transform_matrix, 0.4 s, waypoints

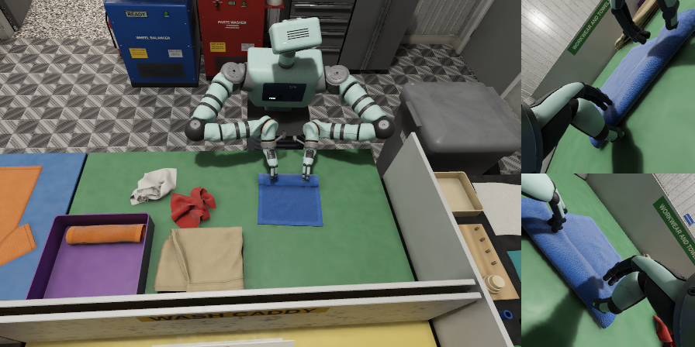R 448 -52 850, 9 0 -100, 98 15 9, 36, tips 12 15 104, 18 64 105, 3 64 106. L 438 98 822, 35 -1 -94, -92 17 -34, 45, tips 11 -11 105, 18 -69 106, 3 -69 105. Base. Camera 1237 -173 1953, -58 5 -81, 2 100 5
right matrix: -0.150 0.985 0.090 0.448 0.989 0.150 0.003 -0.052 -0.011 0.090 -0.996 0.850; gripper: 0.036; thumb: 0.012 0.015 0.104; index: 0.018 0.064 0.105; middle: 0.003 0.064 0.106
left matrix: -0.162 -0.924 0.346 0.438 -0.985 0.170 -0.006 0.098 -0.053 -0.342 -0.938 0.822; gripper: 0.045; thumb: 0.011 -0.011 0.105; index: 0.018 -0.069 0.106; middle: 0.003 -0.069 0.105
base: 0.000 0.000 0.000

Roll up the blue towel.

right matrix: -0.148 0.980 0.135 0.441 0.989 0.149 0.003 -0.052 -0.018 0.134 -0.991 0.834; gripper: 0.044; thumb: 0.013 0.011 0.104; index: 0.018 0.068 0.105; middle: 0.003 0.068 0.106
left matrix: -0.160 -0.924 0.349 0.440 -0.986 0.168 -0.006 0.099 -0.054 -0.345 -0.937 0.819; gripper: 0.049; thumb: 0.015 -0.007 0.105; index: 0.018 -0.068 0.106
